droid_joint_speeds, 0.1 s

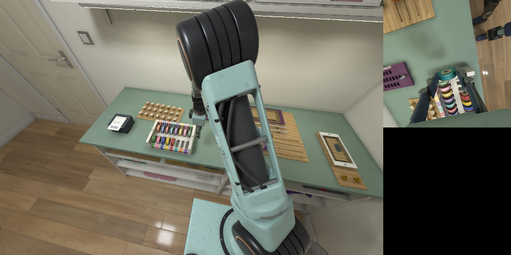R joints -46 36 -24 111 22 32 98, 468 206 944, 10 0 -99, -99 -1 -10, 52. Torso joints 434. Base. Camera -6 151 1564, 62 13 -78, 20 -98 0

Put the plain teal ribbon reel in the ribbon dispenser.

[-0.52, 0.15, -0.05, -0.22, -0.01, 0.11, 0.54, 0.69, 0.000, 0.000, 0.000, 0.00]
